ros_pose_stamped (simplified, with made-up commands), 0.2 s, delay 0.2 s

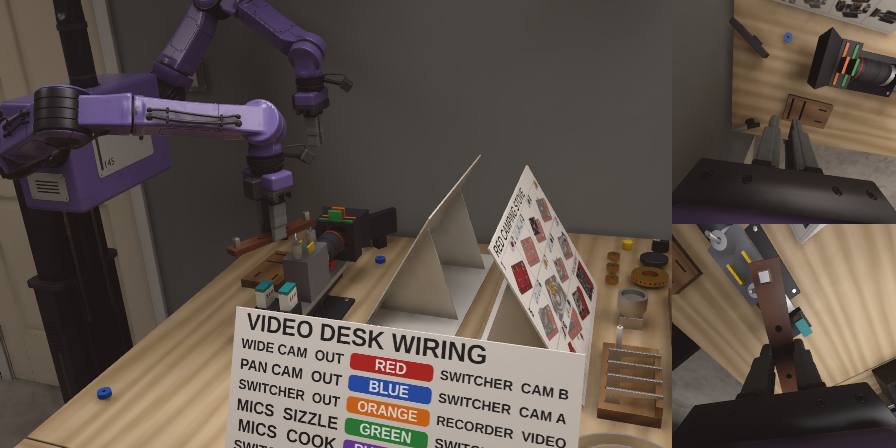R 586 -159 258, 0 -2 -100, 91 -41 0, 27. L 500 250 322, 0 0 -100, 1 -100 0, 15. Base. Camera 1199 -1226 755, -38 85 -37, 92 38 -8
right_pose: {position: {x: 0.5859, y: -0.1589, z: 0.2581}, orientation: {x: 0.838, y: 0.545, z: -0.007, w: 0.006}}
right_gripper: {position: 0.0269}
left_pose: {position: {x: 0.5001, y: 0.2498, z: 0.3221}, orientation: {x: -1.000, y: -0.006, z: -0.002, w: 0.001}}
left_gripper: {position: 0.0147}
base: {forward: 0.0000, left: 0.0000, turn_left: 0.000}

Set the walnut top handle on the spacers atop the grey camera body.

right_pose: {position: {x: 0.5924, y: -0.0559, z: 0.2611}, orientation: {x: 0.724, y: 0.689, z: -0.004, w: 0.002}}
right_gripper: {position: 0.0172}
left_pose: {position: {x: 0.4999, y: 0.2498, z: 0.3221}, orientation: {x: -1.000, y: -0.006, z: -0.002, w: 0.000}}
base: {forward: -0.0001, left: 0.0000, turn_left: 0.000}
